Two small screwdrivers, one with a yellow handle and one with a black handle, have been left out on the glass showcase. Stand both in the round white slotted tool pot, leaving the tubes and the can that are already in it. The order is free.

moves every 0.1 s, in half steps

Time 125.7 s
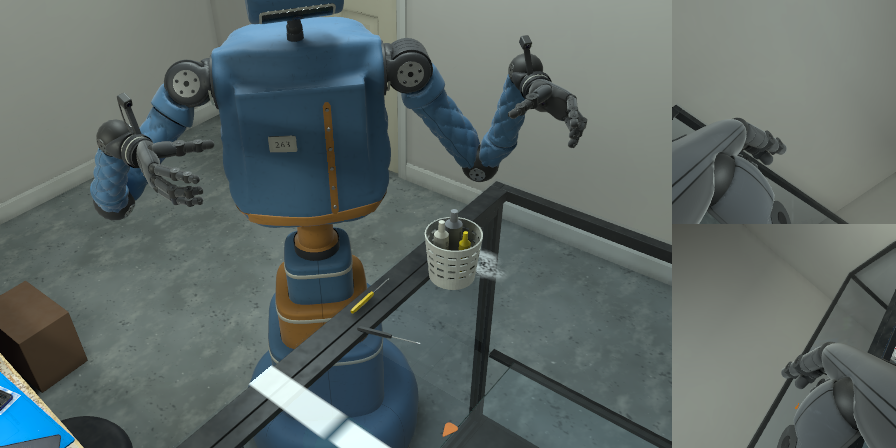C535 R427654519600502493492510401096t517487622i529606624m506607625r482607621e355714585 L588659551447509415415495552096t517513622i529394624m506393625r482393621e575727625

R500498502 L500498502
R499494504e493490503 L499492504
R499482504e482472506 L499482504e503484507
R499466504e475452511 L499466504e503468513
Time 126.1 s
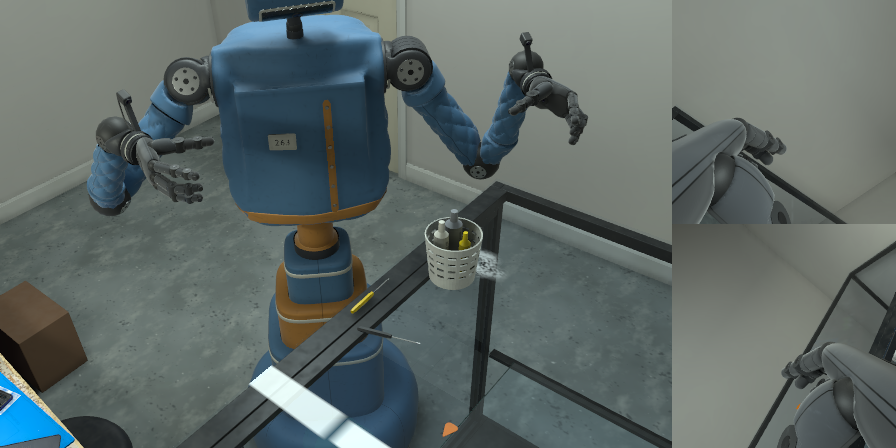C535 R427651519600502493493511401096t517487622i529606624m506607625r482607621e353711586 L589657551447509415415495552096t517513622i529394624m506393625r482393621e575726626

R497454504e476438509 L497454504e505456513
R499446504e478432506 L499446504e511450508
R500448502e483438505 L500448502e509452506
R500452502e487442505 L500452502e505454505
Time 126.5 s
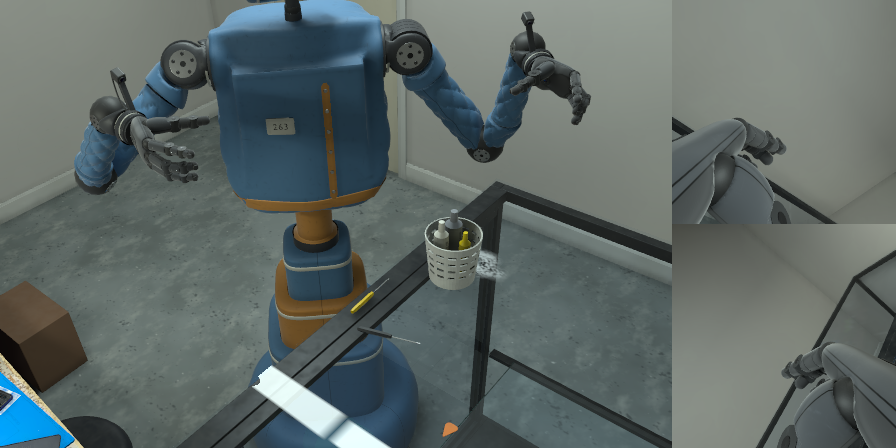C535 R427640519600503493492510401096t517487622i529606624m506607625r482607621e349697588 L588646551447509416415495552096t517513622i529394624m506393625r482393621e577715628

R500454502e489446506 L500454502e503456505
R498456502e491448506 L500456502e501458506
R498458502e492450507 L500458502e499458506
R500458502e491448506 L500458502e499458506
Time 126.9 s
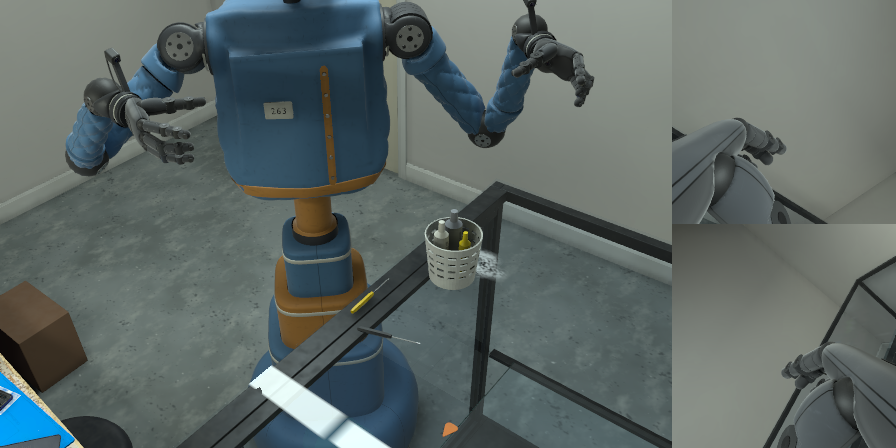C535 R427631519600502493493510401096t517487622i529606624m506607625r482607621e346685589 L588636551447509416415495552096t517513622i529394624m506393625r482393621e578705629

R500456502e489446506 L500456502e501458504
R499460504e488448508 L500460502e499460506
R499470504e489454514 L500470502e490466508
R500484502e491468512 L499484504e490482508
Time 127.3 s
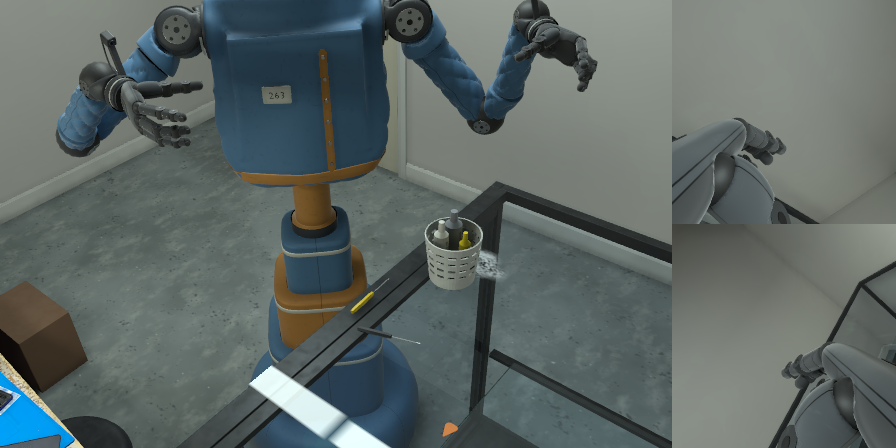C535 R427624519600503493492510401096t517487622i529606624m506607625r482607621e344674591 L589629551447510416415495552096t517513622i529394624m506393625r482393621e577697631

Re495486503
hold
hold
hold
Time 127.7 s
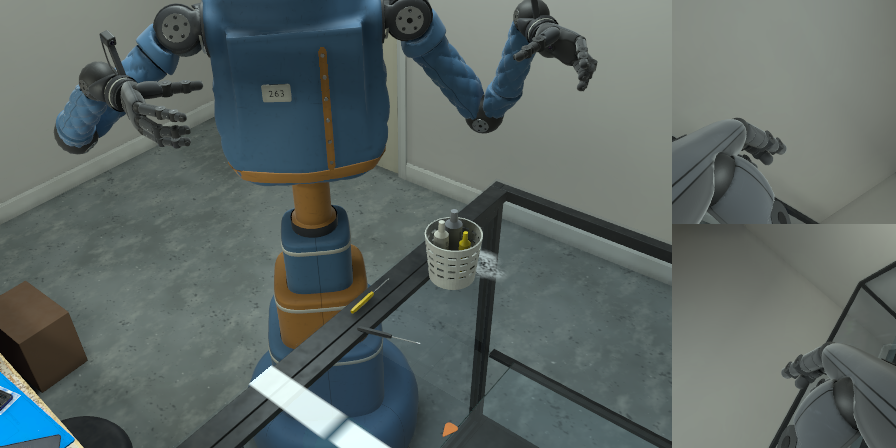C535 R427624518600503493492510401096t517487622i529606624m506607625r482607621e343672592 L589629551447509415415495552096t517513622i529394624m506393625r482393621e576696631

hold
Lm500502500
Lm500519498r501513502
Lm500547484r504545493
Li500501500m500556461r505560469
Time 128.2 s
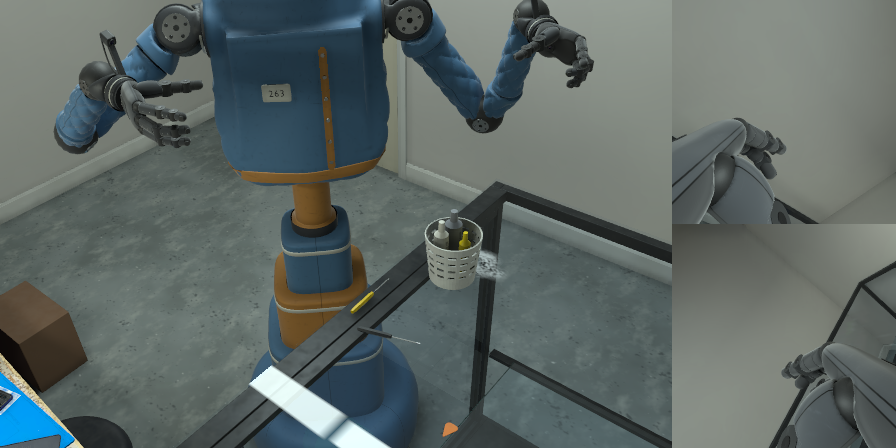C535 R427624519600503493492510401096t517487622i529606624m506607625r482607621e343672592 L588629551447509415415495552084t517513622i529394624m506429616r485425619e576696631

Lm500540455r503548451
Lm500516468r501522455
Lr500505476
hold
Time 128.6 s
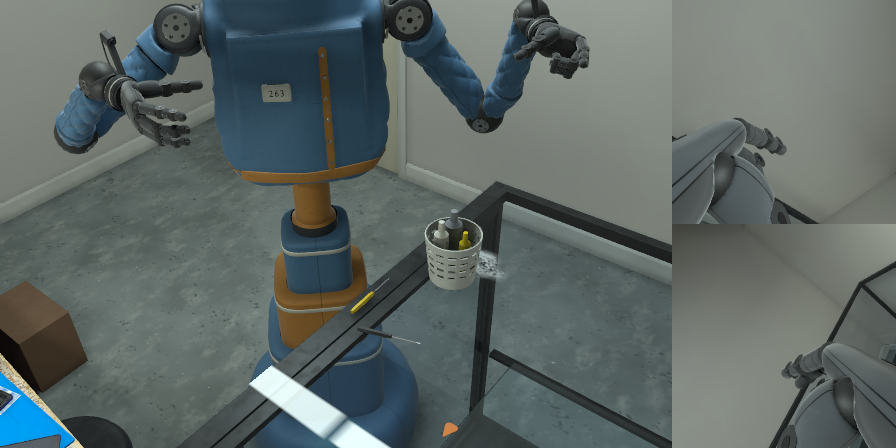C535 R427624519600503493492510401096t517487622i529606624m506607625r482607621e343672592 L588629551447509415415495552071t517513622i529395624m506456576r487460569e576696631

L498498502t500499500i500503501m500500499r500500497
L488512489504502499500t500494502i499511502
L473530472511506496500t500488502i498516499
L458548454518508494500t500486501i499513497
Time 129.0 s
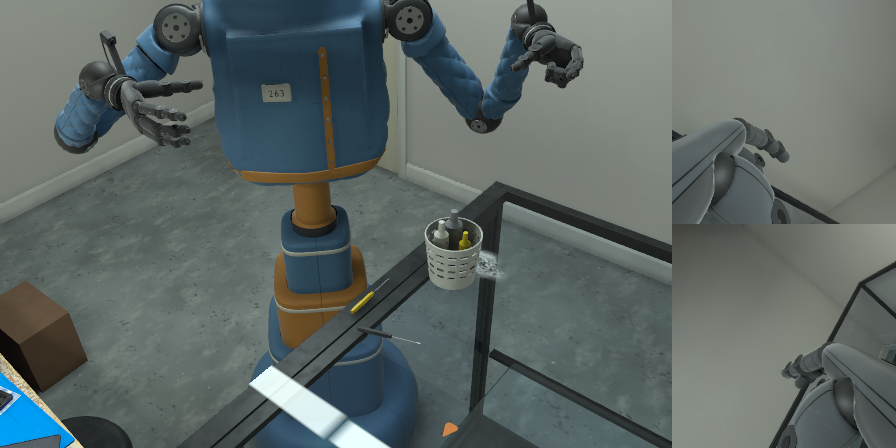C535 R427624519600503493492510401096t517487622i529606624m506607625r482607621e343672592 L584634546445515418416494555055t517504624i528410624m506456575r487460567e576696631

L450560445522508492500t500490499i499510491
L447564442524510491500t500492494i499511486
L445564441525512489500t500489486i499511488
L443564443523512487500t500489485i499510493
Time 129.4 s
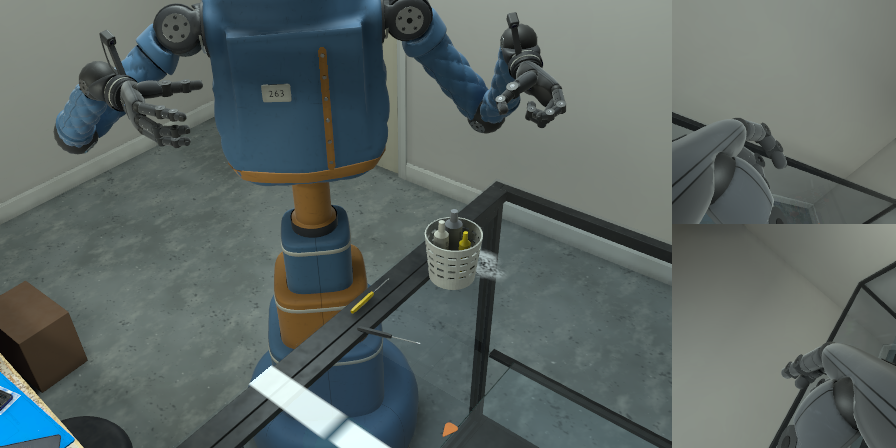C535 R427624519600503493492510401096t517487622i529606624m506607625r482607621e343672592 L572650533441534427420490560033t517489615i527424610m506456575r487460567e577695630

L438562444524514485500t500490489i499510498
L435560448523516480500t500490496i499505500
L435558450521518478500t500490499i500505500
L435556451521520476500t500497499i499504498m500500499r500500499
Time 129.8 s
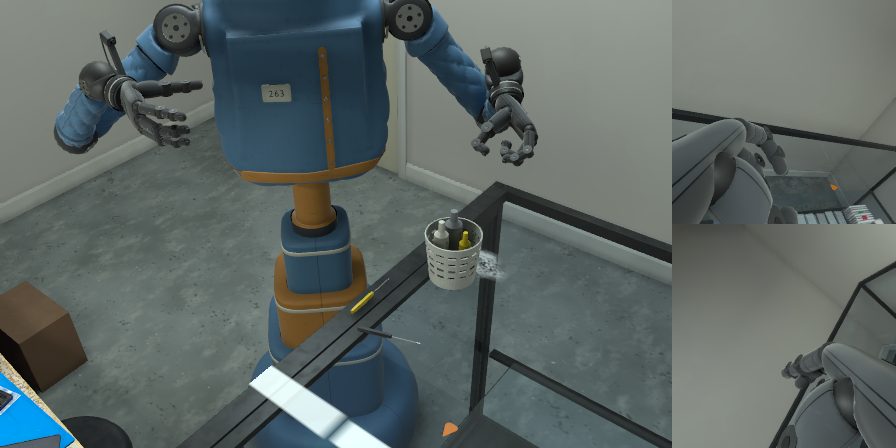C535 R427624519600503493492510401096t517487622i529606624m506607625r482607621e343672592 L558664521439554442427490568017t517477608i526432609m506456575r487460567e580692623

L434554455520520474500t500503500i500501500r500499500
L435550458518520473500t500499500i500500501r500500501
L437546460518520473500i500499501r500500501
L438544463516520473500t500496500
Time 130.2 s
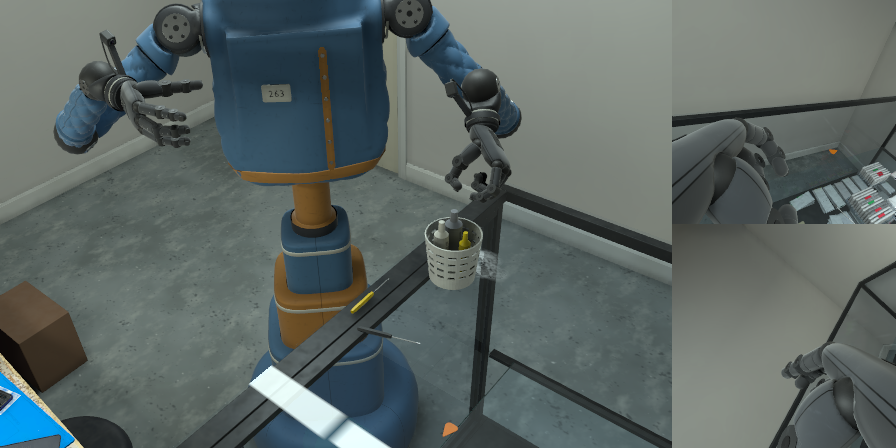C535 R427624519600503493492510401096t517487622i529606624m506607625r482607621e343672592 L544677512445573460437494577015t517476608i526433609m506456574r487460567e581688610

L440542467512520470500t500495498i499506497m500500499r500500499
L443538472511520470500t500501500i500501500m500501500
L444534474509520469500t500500501i500499500m500500501
L446532474507520469500t500500501i500497501
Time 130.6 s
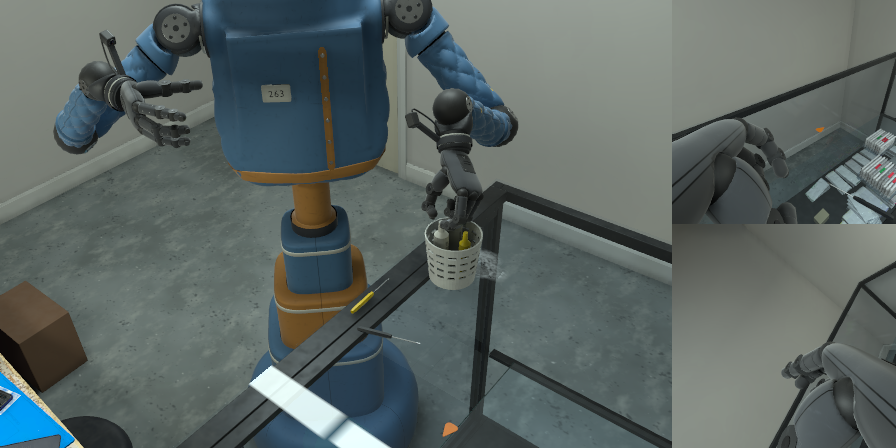C535 R427624519600502493492510401096t517487622i529606624m506607625r482607621e343672592 L532686506459588474449502586014t517475608i526434608m506456575r487460566e577686598

L450530477507518469500t500499500
L449530479507518469500
L449532479507520469500
L449530479506520471500r500500501
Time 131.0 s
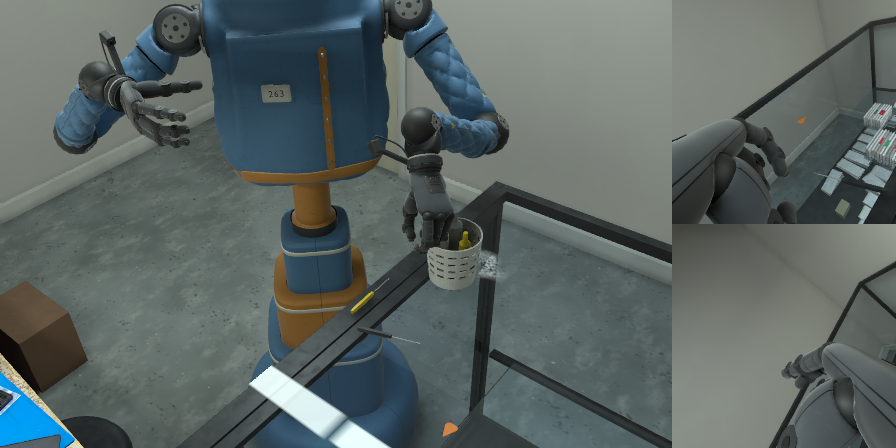C535 R427624519600502493492510401096t517487622i529606624m506607625r482607621e343672592 L521694501479596483463508593013t517474608i526433609m506456575r487460566e570684587

L451528480504518470500
L453526480503518468500
L457526483501518465500
L459524483501518465500
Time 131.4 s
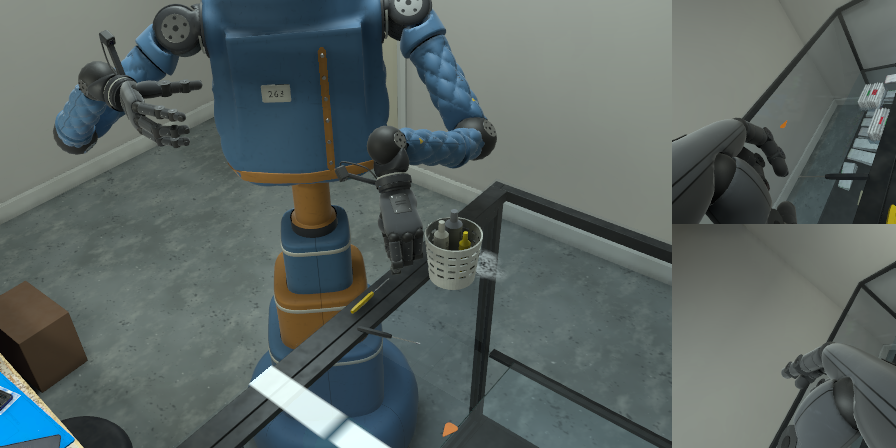C535 R427624519600502493492510401096t517487622i529606624m506607625r482607621e343672592 L511701496502599487479513597013t517474608i526433609m506456575r487460567e561683579

L460522485499518467500
L462520486497516467500
L464520486497516467500
L464518486497516467500
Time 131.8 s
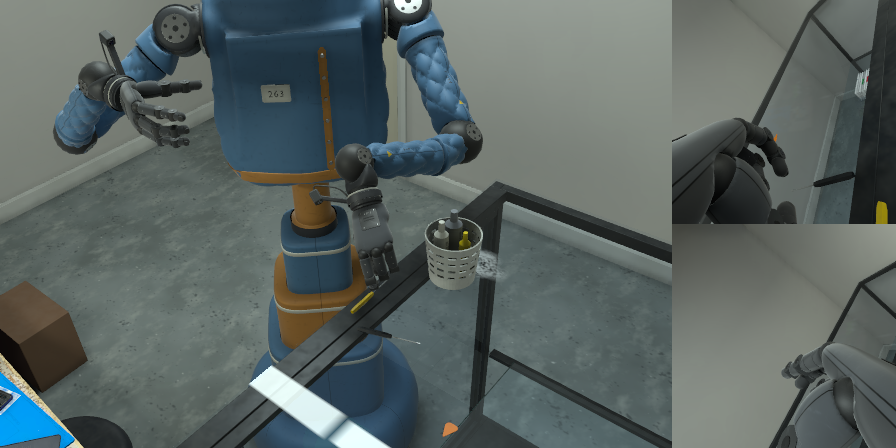C535 R427624519600502493492510401096t517487622i529606624m506607625r482607621e343672592 L504706492525595484495518598013t517474608i526433609m506456575r487460567e552681573

L464520486497516467500
L464520486497516467500e462486476
L464520486497516467500
L466518487494516468500
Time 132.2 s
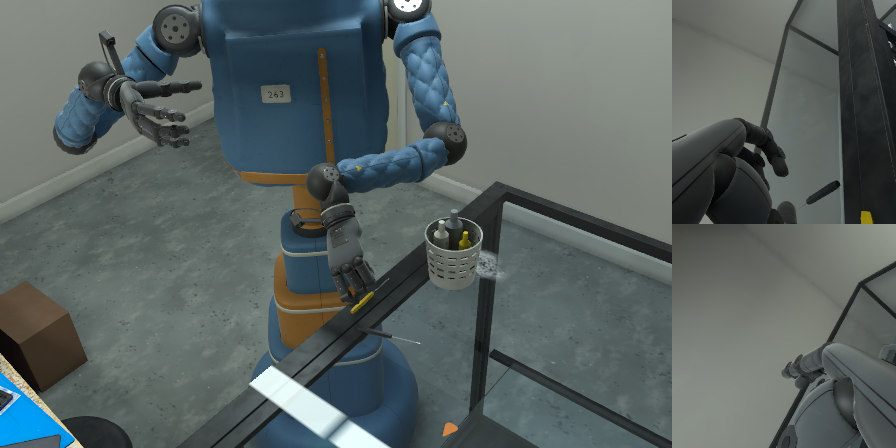C535 R427624518600502493492510401096t517487622i529606624m506607625r482607621e343672592 L496711488547585477512519597013t517474608i526433609m506456575r487460567e544678568

L468520489496516469500
L473516490498514473500
L479510492498510479500
L490506498498506489500
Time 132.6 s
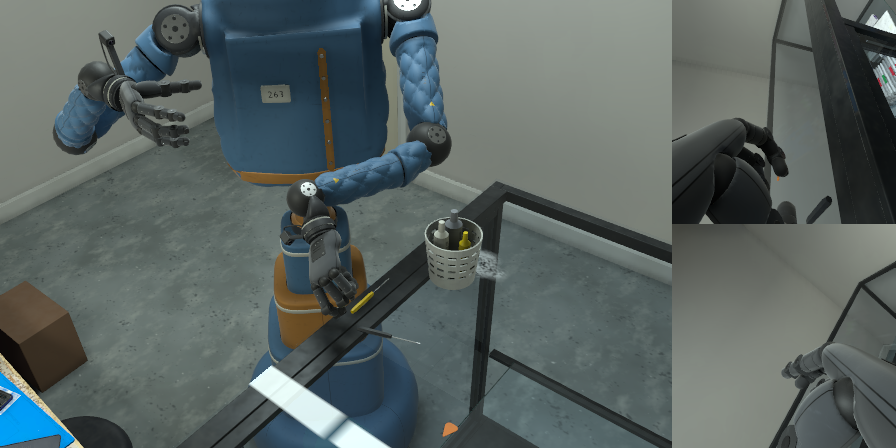C535 R427624519600502493492510401096t517487622i529606624m506607625r482607621e343672592 L491714486560575471524517595013t517474608i526433609m506456575r487460567e535677566

L498502502
hold
L504496503500500500500
L504498503
L515512497
